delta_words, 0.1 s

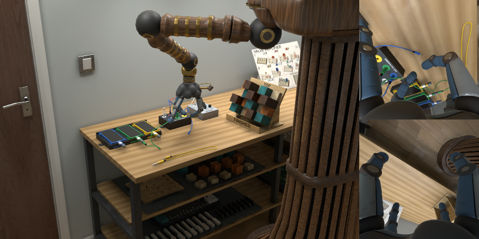R 884 654 2239, 0 100 0, -93 0 -38, 195, tips 0 -110 179, 109 0 179, 0 109 179, -109 0 179. L 37 835 1998, -2 100 -3, 80 0 -60, 25, tips 0 22 163, 143 0 160, 0 -22 163, -146 0 157. Base. Camera 938, 0 39 92, 100 1 0

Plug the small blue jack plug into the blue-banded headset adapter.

R right 0 tipaway 0t500500500i500500500m500500500r500500500 L right 1 down 23 ccw 3 close 1t500500500i504500496m501500500r499500500 B500500500
